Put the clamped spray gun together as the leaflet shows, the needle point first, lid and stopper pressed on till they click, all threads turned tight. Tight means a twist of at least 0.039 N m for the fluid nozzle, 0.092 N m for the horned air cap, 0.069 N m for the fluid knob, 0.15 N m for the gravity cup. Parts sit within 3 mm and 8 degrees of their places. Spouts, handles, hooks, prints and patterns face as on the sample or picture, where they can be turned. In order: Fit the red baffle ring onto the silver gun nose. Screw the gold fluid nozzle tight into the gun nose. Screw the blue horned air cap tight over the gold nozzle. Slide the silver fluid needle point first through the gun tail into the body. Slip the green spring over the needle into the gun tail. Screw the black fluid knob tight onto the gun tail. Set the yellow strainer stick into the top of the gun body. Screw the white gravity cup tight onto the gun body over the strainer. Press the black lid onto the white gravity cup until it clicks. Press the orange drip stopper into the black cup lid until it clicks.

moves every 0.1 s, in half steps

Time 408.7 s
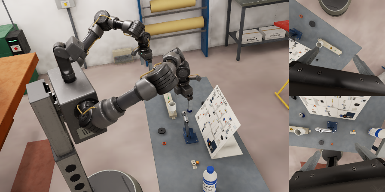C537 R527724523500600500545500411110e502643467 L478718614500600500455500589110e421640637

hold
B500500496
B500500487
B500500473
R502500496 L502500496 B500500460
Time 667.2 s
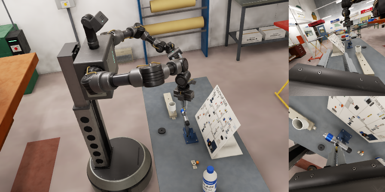C537 R530754548501600500582499442007e491663506 L536748678525499403415547478040e460710750

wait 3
R500502500
R500506500
R501510499
R501510499
R500510497501500501500
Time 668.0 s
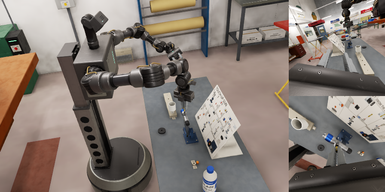C537 R530756548501600500582499442007e491664506 L536748678525499403415547478040e460710750

R499510499
R499512499
R500512500
R500510500
R501510501
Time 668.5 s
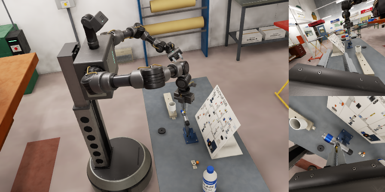C537 R530759548500600500582500442007e491666506 L536748678525499403415547478040e460710750

R500510500
R500514500
R500514500
R500516500
R500516500
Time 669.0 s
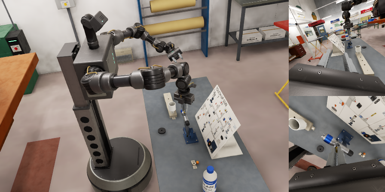C537 R530760548500600500582500442007e492668506 L536748678525499403415547478040e460710750

hold
hold
hold
R499504499
R499500499500500500517
R499498499
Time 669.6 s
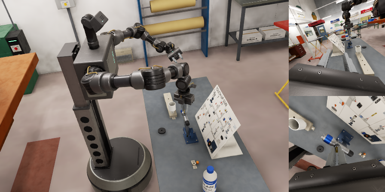C537 R530761548500600500582500442016e492668506 L536748678525499403415547478040e460711750

hold
R500498500
R500496500
R500484500
R500470503500498500500
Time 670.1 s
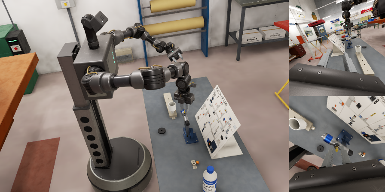C537 R530759548500600500582500443024e492667506 L536748678525499403415547478040e459710750

R500468511500496500500
R498478524500490500500e502478523
R496496539500484500500
R496508554500476500540
R491520572500468500540
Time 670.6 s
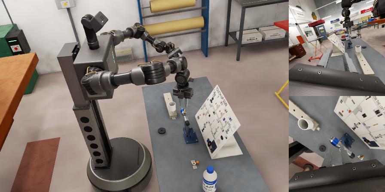C537 R530756557501600500589500454024e493664511 L536748678525499403415547477040e459711750

R486528582500462500540
R478532584500460500539
R472534584500460500500
R465534582500460500500
R461536581500460500500e514514564
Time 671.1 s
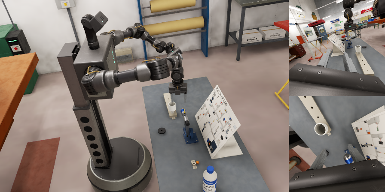C537 R523764578500600500599500487070e498668527 L536748678525499403415547478040e459711750

R461532572500460500500e510508560
R460532568500460500500
R464528556500464500500
R472524546500470500500
R481524532500480500500
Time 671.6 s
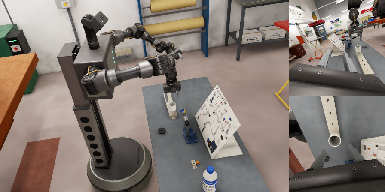C537 R515772592500600500599500517070e500671540 L536748678525499403415547478040e459711750

R487528524500486500500
R493528513
R497524506
hold
hold
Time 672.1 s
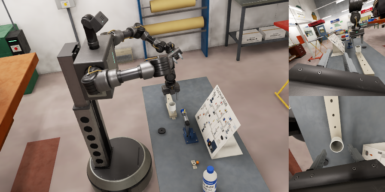C537 R513777595500600500598500521070e500676544 L536748678525499403415547478040e459711750

R500500500
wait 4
R499502499
R499506499
R500516497501500501500
R501526499
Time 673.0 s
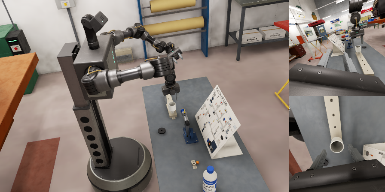C537 R513778595500600500598500521070e501677544 L536748678525499403415547478040e459711750

R501536499
R500540500
R497538500
R499532501
R500522500
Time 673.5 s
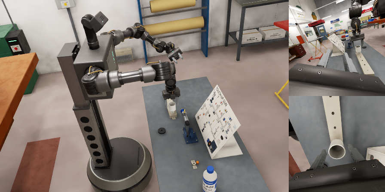C537 R513787595500600500598500521070e501684545 L536748678525499403415547478040e459711750

R501512499
R499506499
R499502499
hold
R500498500500500500473
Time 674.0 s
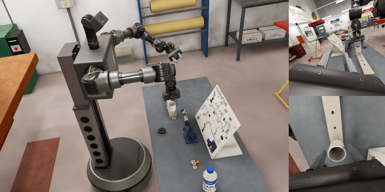C537 R513789595500600500598500521070e501685545 L536748678525499403415547478040e459711750

R500500500
hold
hold
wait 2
R500498500
R500494500
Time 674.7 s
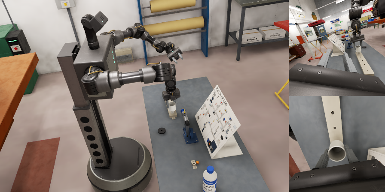C537 R513789595500600500598500521048e501685545 L536748678525499403415547478040e459711750

R500488500
R499478499e499476499
R499470499
R500470500
R500480500
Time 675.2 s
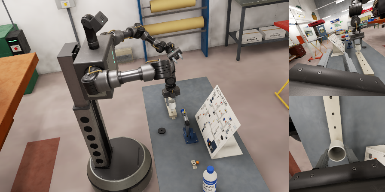C537 R513783595500600500598500521048e501680544 L536748678525499403415547478040e459711750

R500490500
hold
hold
hold
R502486493501494499500
R505472485501488499500
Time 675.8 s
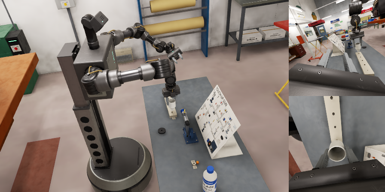C537 R514781594500600501597500524048e501679544 L536748678525499403415547478040e459711750

R506460478500478500500
R506454472499472501500
R511440465500466500500
R513428458500462500500
R514416451500458500500e479428457
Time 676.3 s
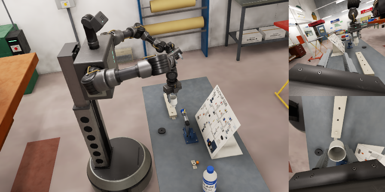C537 R516767586500600501587500549048e499668536 L536748678525499403415547478040e459711750

R516412444500456500500e473424454
R517412440500458500500e469426452
R519416435500458500500e466432449
R525424430500458500500e465440451
R528432424500456500500
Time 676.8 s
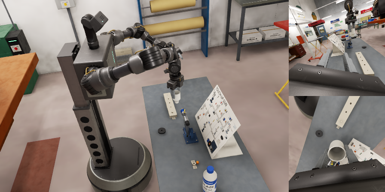C537 R521746570500600501564499577048e491650524 L536748678525499403415547478040e459711750

R532444420499456501500
R532456420499458501500
R530472427500462500500e483494458
R526486434500466500500e488506459
R523500445500474500500e498520466
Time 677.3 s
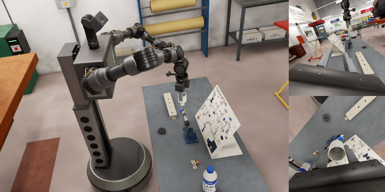C537 R528738552499600501535500594048e485645513 L536748678525499403415547478040e459711750

R520510457500480500500e502524473
R511518476e506524483
R503522492
R500516500
R499506501
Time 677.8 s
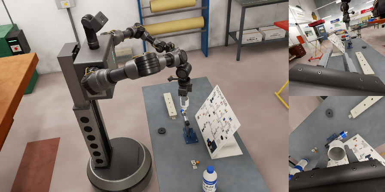C537 R530742548499600501529500596048e486650509 L536748678525499403415547478040e459711750

hold
hold
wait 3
R500500503499500499500
R501502507
R504502510499500499500
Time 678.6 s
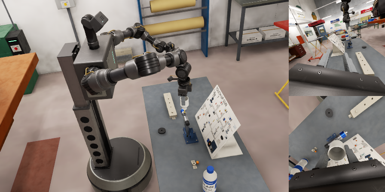C537 R530742548500600500529500596048e487650510 L536748678525499403415547478040e459711750

R504502510499500499500
R503504509
R501506507
R501506504
R500506503
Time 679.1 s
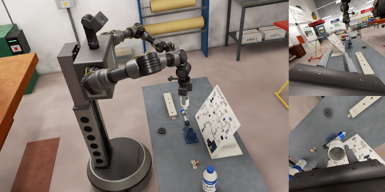C537 R531743550500600500529500596048e488651512 L536748678525499403415547478040e459711750

R500508500
R499508499
R499508499
R499510499
R499514499
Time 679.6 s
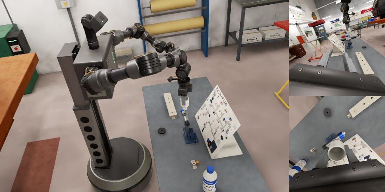C537 R531744551501600500529500596048e488652511 L536748678525499403415547477040e459711750

R500518497
hold
R500518497
hold
R501502499
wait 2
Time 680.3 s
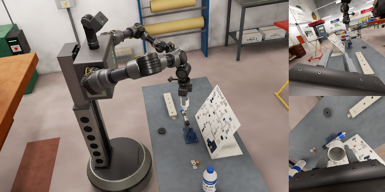C537 R531745551500600500529500596049e488652512 L536748678525499403415547478040e459711750

hold
hold
hold
R500498497
R499494496
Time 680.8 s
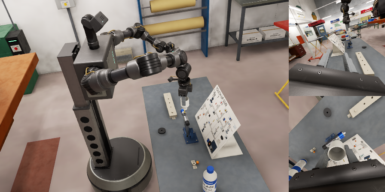C537 R531745550500600500529500596049e488652511 L536748678525499403415547478040e459711750

R496492493
R495492489
R496494487
R496496487
hold
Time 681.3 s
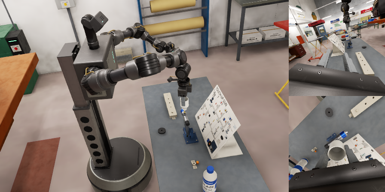C537 R530743548500600500529500596049e487651509 L536748678525499403415547478040e459711750

hold
hold
R500500500
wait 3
R500502500
R500506500
R501510501
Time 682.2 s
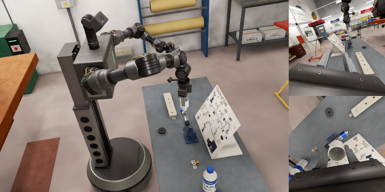C537 R530744548500600500529500596049e487651509 L536748678525499403415547478040e459711750

R501512501
R501512501
R500512500
R499510501
R497510500
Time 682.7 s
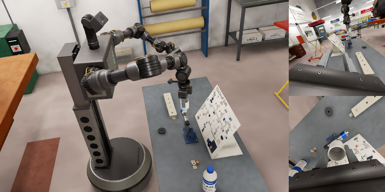C537 R530747548500600500529500596048e488653509 L536748678525499403415547478040e459711750

R500512500
R501512499
R500512500
R499510499
R499512499
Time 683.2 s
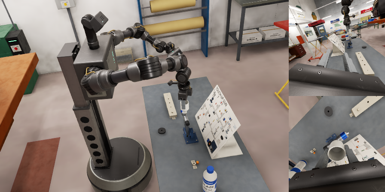C537 R530750548500600500529500596049e489655509 L536748678525499403415547478040e459711750

R500512500
R500510500
R500500500
hold
hold
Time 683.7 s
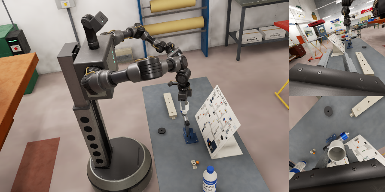C537 R530751548500600500529500596048e489656509 L536748678525499403415547478040e459711750

hold
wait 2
R500500500500546500500
R500500500500592500500
R500500500501620501500
R500500500500622500500e503518492
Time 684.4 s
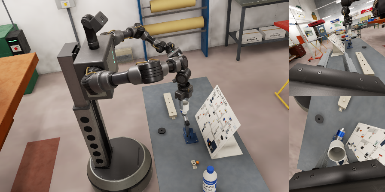C537 R530751548500600500578500562048e489659507 L536748678525499403415547478040e459711750

R500500500500624500500
R500500500500622500500
R500500500500622500500e500504497
R500500500500622500500
R500500500500622500500e499494501
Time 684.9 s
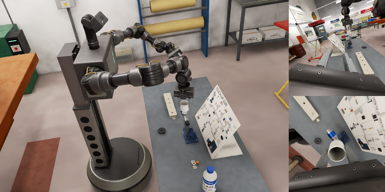C537 R530751548500600500593500463048e490662506 L536748678525499403415547478040e459711750

R500500500500622500500e499496499
R500500500500622500500
R500500500500622500500e499500499
R500500500501620499500e499498499
R500500500500610500500
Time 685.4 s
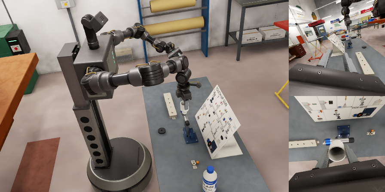C537 R530751548500600500517500401048e490662506 L536748678525499403415547478040e459711750

R500500500500572500500
hold
R500500500501506499500
hold
hold
R500500500500500500510
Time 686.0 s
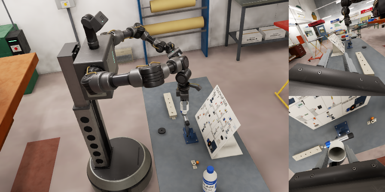C537 R530751548500600500494500400048e490663506 L536748678525499403415547478040e459710750

hold
hold
hold
hold
hold
R500500500500476500500
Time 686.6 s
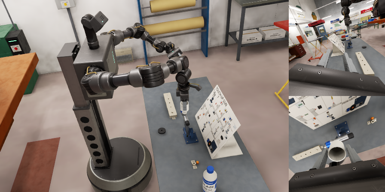C537 R530751548500600500495500400058e490663506 L536748678525499403415547478040e459710750

R500500500500432500500
R500500500500398500500e496480507
R500500500500384500500
R500498500500380500500
R499498499500382500500e495476510
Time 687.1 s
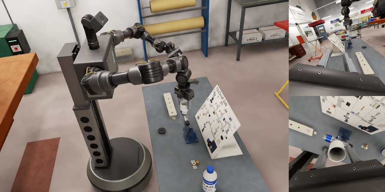C537 R530751548500600500574500433058e490660507 L536748678525499403415547478040e459711750

R499500499500382500500
R500500500500382500500
R500500500500382500500e500494506
R500500500500382500500
R500500500501382499500e500502497
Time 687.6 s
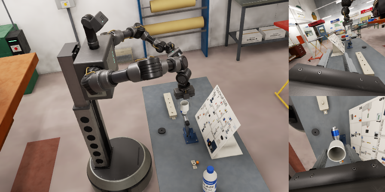C537 R530751548500600500596500527058e489656509 L536748678525499403415547478040e459711750

R500500500501382499500
R499500499500382500500e499500499
R500498500500380500500e500502500
R500500500500382500500
R500500500500382500500e501502499
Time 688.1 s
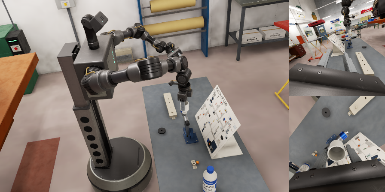C537 R530751548500600500529500596058e489656509 L536748678525499403415547478040e459711750

R500500500499382499500
R499500499500382500500e500502497
R500500500500392500500
R500500500500412500500
R500498500501442499484
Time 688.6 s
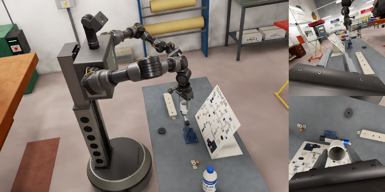C537 R530751548500600500444500583058e489655510 L536748678525499403415547478040e459711750

hold
R500500500500518500500
R500500500500568500500
R500500500500602500500
R500500500500616500500
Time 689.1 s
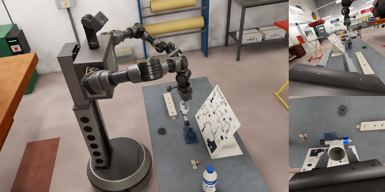C537 R530751548500600500482500598049e489657508 L536748678525499403415547478040e459711750

R500500500500618500500
R500500500500620500500
R500500500500618500500
R500500500500618500500e502510496
R500500500500618500500e499496501
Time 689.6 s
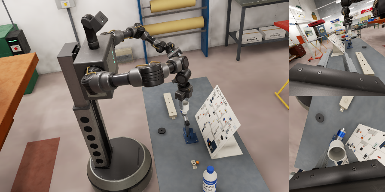C537 R530751548500600500574500567049e490662506 L536748678525499403415547478040e459710750

R500500500500618500500
R500500500501618501500e500500500
R500500500501618501500e500498500
R500500500500616500500
R500500500500618500500e500500500
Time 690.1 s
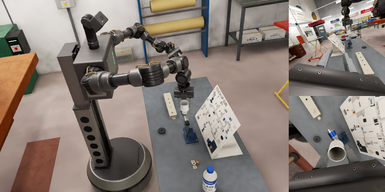C537 R530751548500600500596500473049e490662506 L536748678525499403415547478040e459710750

R500500500500618500500e500500500
R500500500500618500500e498492504
R500500500500618500500e499496501
R500500500500616500500
R500500500500606500500
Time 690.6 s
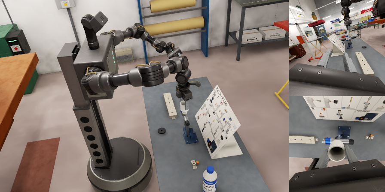C537 R530751548500600500529500404049e490662506 L536748678525499403415547478040e459711750

R500500500500588500500
R500500500500560500500e500508494
R500500500500530500500
hold
hold
hold
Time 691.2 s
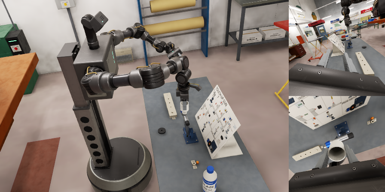C537 R530751548500600500494500400049e490664505 L536748678525499403415547478040e459711750

R500500500500500500510
R500500500500500500509
hold
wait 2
R500500500
R500500500500476500500
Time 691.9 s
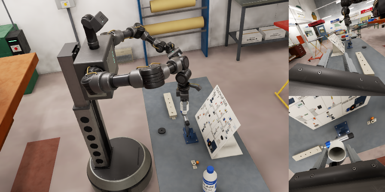C537 R530751548500600500494500400058e490664505 L536748678525499403415547478040e459711750

R500500500500432500500
R500500500500398500500e496480504
R500500500500382500500
R500498500500380500500
R500500500500382500500e494476508
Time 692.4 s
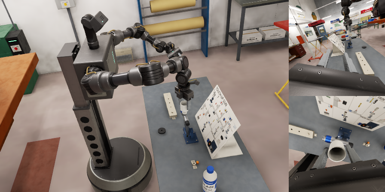C537 R530751548500600500567500425058e490661507 L536748678525499403415547478040e459711750

R500500500501382499500
R499500499500382500500
R500498500500380500500
R500500500500382500500
R500500500500382500500e498492504
